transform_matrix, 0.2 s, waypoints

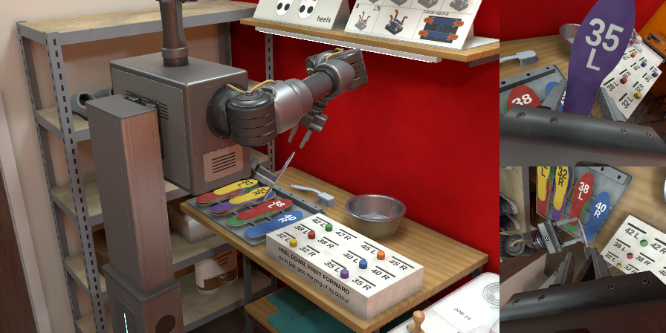R 541 79 1081, -23 35 -91, 51 -75 -42, 32. L 502 161 924, 52 -69 -51, -76 -64 10, 59. Base. Camera -682 -1155 1722, 59 71 -39, 76 -65 -4
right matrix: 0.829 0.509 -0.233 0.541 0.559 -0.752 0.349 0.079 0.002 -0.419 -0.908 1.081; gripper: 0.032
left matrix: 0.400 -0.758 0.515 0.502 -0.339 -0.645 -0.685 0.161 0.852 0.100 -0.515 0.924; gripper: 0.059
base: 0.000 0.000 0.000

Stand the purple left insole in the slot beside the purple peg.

right matrix: 0.828 0.511 -0.231 0.541 0.561 -0.749 0.352 0.079 0.007 -0.421 -0.907 1.081
left matrix: 0.293 -0.810 0.508 0.503 -0.314 -0.584 -0.749 0.150 0.903 0.060 -0.426 0.935; gripper: 0.050
